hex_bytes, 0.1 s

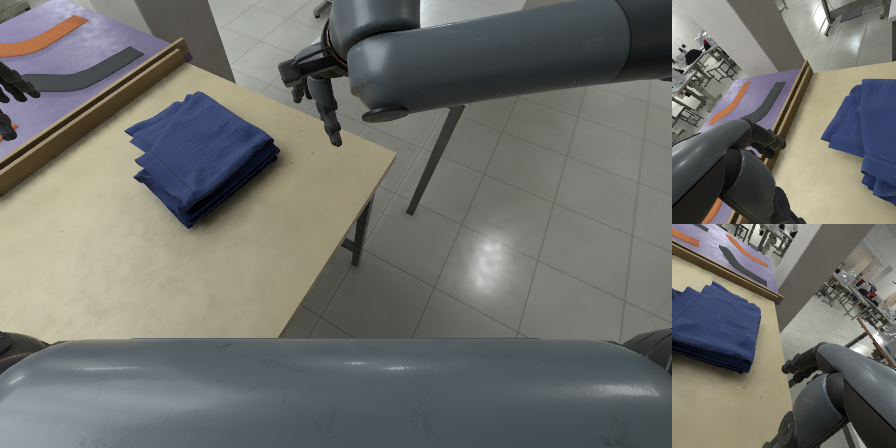R -28 324 374, 0 100 0, -47 0 88, 96, tips 17 -12 122, 29 105 124, 6 106 125, -18 106 121. L -529 326 385, 4 99 -10, 36 -11 -93, 96, tips 17 12 122, 29 -106 124, 6 -106 125, -18 -107 121. Base. Head 0 62. Camera 563, 0 88 47, 100 0 0

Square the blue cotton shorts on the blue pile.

7E57E57DE7FD80281E0138008008008008008008008008008008008007C28917EB8217ED859000800800800800800800800800800800800800800800800800800
